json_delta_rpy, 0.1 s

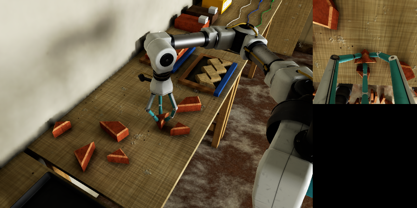R 504 -140 51, 0 0 -100, -35 -94 0, 28, tips 0 -18 199, 18 11 201, -18 12 201. Base. Camera 110 427 774, 43 -59 -69, -81 -59 0

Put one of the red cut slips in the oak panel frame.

{"arm": {"position": {"x": -1.4, "y": -12.9, "z": 14.1}, "grip": 0.07}}
